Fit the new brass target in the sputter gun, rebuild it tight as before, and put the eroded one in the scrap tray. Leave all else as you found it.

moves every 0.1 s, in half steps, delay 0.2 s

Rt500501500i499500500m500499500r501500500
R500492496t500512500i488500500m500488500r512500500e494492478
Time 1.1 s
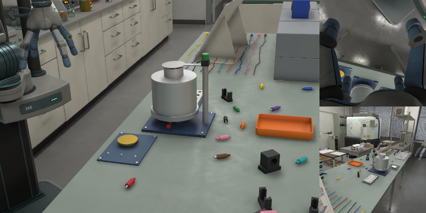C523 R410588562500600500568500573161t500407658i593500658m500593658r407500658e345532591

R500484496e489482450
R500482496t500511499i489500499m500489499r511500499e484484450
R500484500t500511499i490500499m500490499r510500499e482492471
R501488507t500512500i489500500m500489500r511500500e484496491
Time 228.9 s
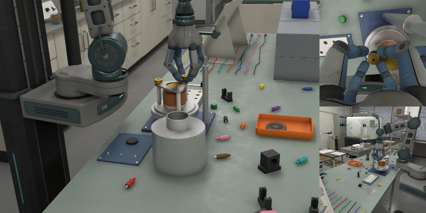C523 R516605558500600500409500460032t500475656i526500656m500526656r475500657e447518557

R500500500500440500500
R500500500500410500500
R500500500500390500500
R500500500500382500500
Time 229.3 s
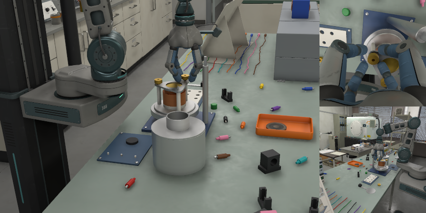C523 R516605558500600500425500434038t500472657i528500657m500529657r472500657e447518556

R499498498500380500500
R500498500500380500500
R500500500500380500500
R500500500500380500500
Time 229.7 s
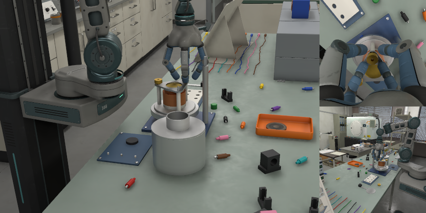C523 R516605558500600500503500400038t500472657i528500657m500529657r472500657e448518553

R500500500500380500500
R500500500501380502500
R500500500501380502500
R500500500500380500500
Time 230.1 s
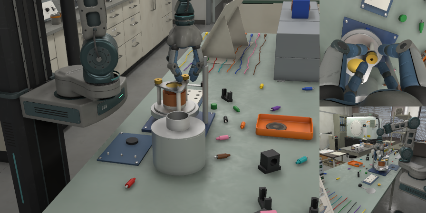C523 R516605558500600500580500440038t500472657i528500657m500529657r472500657e448517551

R500500500500380500500
R500500500500380500500
R500500500500380500500
R500500500500380500500
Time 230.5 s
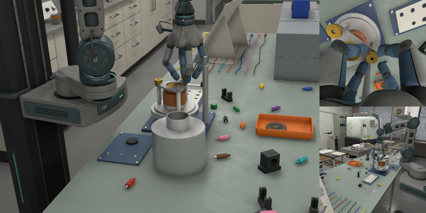C523 R516605558500600500597500525038t500472657i528500657m500529657r472500657e448517549

R500500500500380500500
R500500500500380500500
R500500500500380500500
R500500500500380500500
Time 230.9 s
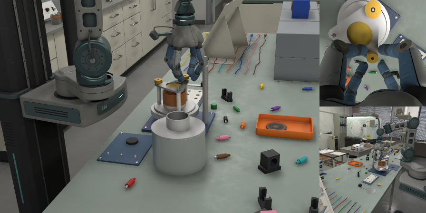C523 R516605558500600500541500591038t500472657i528500657m500529657r472500657e448517548

R500500500500380500500
R500500500500380500500
R500500500500384500500t500505500i495500500m500494500r506500500
R500500500499400498500t500511500i489500500m500488500r512500500
